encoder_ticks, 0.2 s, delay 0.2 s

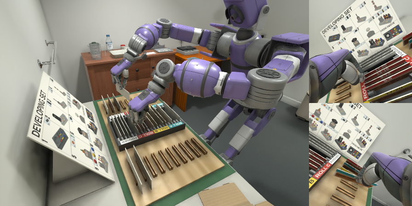R joints 136 44 -111 89 73 -56 54, 644 -203 985, 0 0 -100, 100 0 0, 0, tips 14 38 125, 17 50 125, 7 44 69, -10 41 60. L joints 116 25 -88 84 50 -73 69, 658 61 955, 7 0 -100, -99 -8 -7, 1, tips 15 -35 124, 16 -59 125, 6 -44 65, -10 -42 59. Torso joints 396. Base. Camera 824 536 1348, -38 -76 -52, -90 44 0
3591,2549,789,3065,2875,1414,2659,0,14,38,125,17,50,125,7,44,69,-10,41,60,3367,2335,1045,3008,2612,1214,2837,1,15,-35,124,16,-59,125,6,-44,65,-10,-42,59,396,0,0,2048

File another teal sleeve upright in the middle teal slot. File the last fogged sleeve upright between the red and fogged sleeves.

3618,2529,800,3221,2796,1332,2870,0,16,51,120,18,44,122,7,44,64,-10,42,57,3371,2421,1054,2929,2704,1308,2655,2,15,-35,125,16,-59,125,6,-43,74,-10,-41,66,394,0,0,2048
